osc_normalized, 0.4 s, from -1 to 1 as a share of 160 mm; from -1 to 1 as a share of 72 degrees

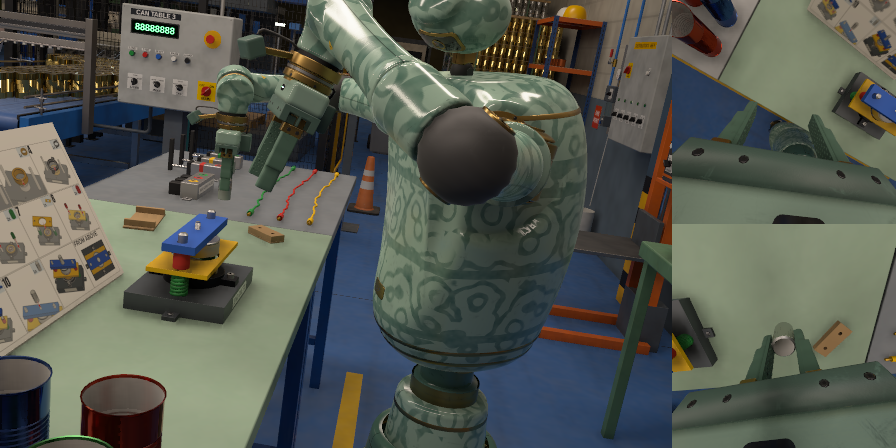R 425 -385 142, 0 -1 -100, -14 -99 1, 27. L 398 262 300, 34 2 -94, 6 -100 0, 70. Base. Camera 466 1118 470, -19 -95 -25, -98 16 13

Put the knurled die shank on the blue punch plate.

[0.088, 0.524, 0.153, 0.001, -0.002, 0.229, 1.00, 0.000, 0.000, 0.000, 0.000, 0.000, 0.000, -0.27, 0.000, 0.000, 0.000]
